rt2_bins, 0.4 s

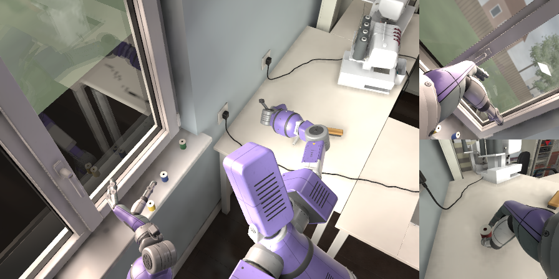R 447 -740 29, 50 -38 -78, -61 -79 0, 14, tips 15 24 125, 15 64 125, 6 43 74, -10 40 65. L 470 178 622, 47 -88 2, -88 -47 4, 96, tips 15 12 123, 21 -106 124, 4 -106 125, -13 -107 122. Camera -36 487 1557, 35 -47 -81, -84 -54 -4

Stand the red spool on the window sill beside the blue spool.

0 130 135 150 128 128 128 255 129 134 126 129 123 127 128 128 124 128 128 124 128 128 128 128 128 128 0 128 128 128 128 128 128 128 128 128 128 128 128
